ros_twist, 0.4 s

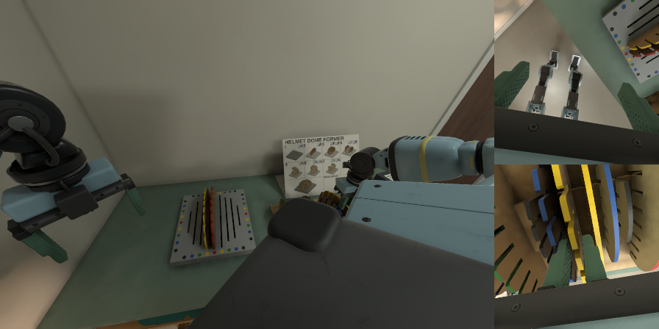R 120 -638 138, 0 0 -100, -62 -78 0, 16. L 431 -31 358, 0 0 -100, 0 -100 0, 110. Base. Head -49 34. Camera 115 -67 624, 54 -62 -56, -75 -66 0

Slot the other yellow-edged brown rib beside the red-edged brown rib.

right_twist: {linear: {x: 0.000, y: 0.001, z: -0.004}, angular: {x: 0.00, y: 0.00, z: 0.00}}
right_gripper: {position: 0.000}
left_twist: {linear: {x: 0.000, y: 0.000, z: 0.000}, angular: {x: 0.00, y: 0.00, z: 0.00}}
left_gripper: {position: 0.110}
cmd_vel: {linear: {x: 0.000, y: 0.000}, angular: {z: 0.000}}
head: {pan: 0.00, tilt: 0.00}
